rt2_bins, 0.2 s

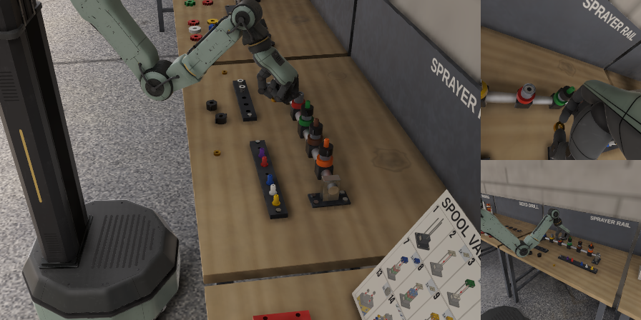R 633 -150 929, -16 8 -98, 87 -45 -18, 6, tips 22 37 129, 24 70 131, 8 54 76, -13 51 67. Base. Camera 502 -1509 1685, 2 82 -58, 100 -3 -1

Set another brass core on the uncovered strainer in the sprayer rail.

0 145 142 132 127 128 156 255 128 128 128 128 128 128 128 128 128 128 128 128 128 128 128
